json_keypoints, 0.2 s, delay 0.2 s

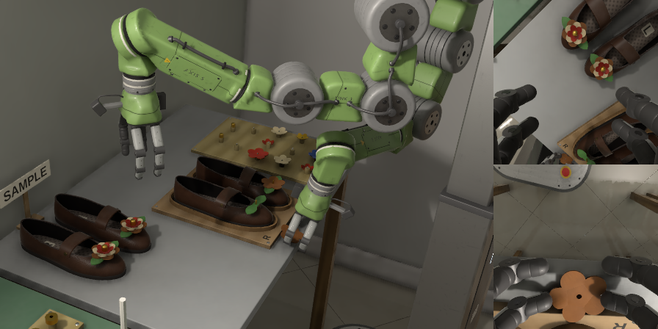R 210 194 -12, 22 4 -97, -25 97 -2, 45, tips 18 -31 131, 18 30 131, -18 31 131, -18 -31 130. L 429 479 240, 0 0 -100, 85 -52 0, 77, tips 18 47 147, 18 -47 147, -18 -47 147, -18 47 147. Base. Camera -336 1298 883, 46 -73 -50, -82 -56 6
{"right": {"points": [183.8, 189.5, 105.3, 218.2, 162.5, -11.1, 202.2, 225.5, -12.3], "thumb": [18.4, -30.6, 130.6], "index": [18.4, 30.4, 130.5], "middle": [-18.4, 30.6, 130.5], "ring": [-18.4, -30.6, 130.4]}, "left": {"points": [428.9, 478.6, 360.4, 470.2, 453.8, 240.3, 387.0, 504.3, 240.6], "thumb": [18.4, 46.7, 146.7], "index": [18.4, -46.6, 146.6], "middle": [-18.4, -46.9, 146.8], "ring": [-18.4, 46.8, 146.6]}, "base": [0.0, 0.0, 0.000]}

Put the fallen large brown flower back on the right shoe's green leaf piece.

{"right": {"points": [185.4, 189.5, 111.8, 219.8, 162.5, -4.5, 203.8, 225.5, -5.7], "thumb": [18.4, -31.2, 130.8], "index": [18.4, 30.2, 130.6], "middle": [-18.4, 29.6, 130.3], "ring": [-18.4, -29.9, 130.1]}, "left": {"points": [428.9, 478.5, 360.5, 470.5, 453.5, 240.3, 386.8, 504.4, 240.6], "thumb": [18.4, 47.4, 146.7], "index": [18.4, -46.8, 146.5], "middle": [-18.4, -47.4, 146.7], "ring": [-18.4, 46.5, 146.6]}, "base": [-0.1, -0.1, 0.000]}
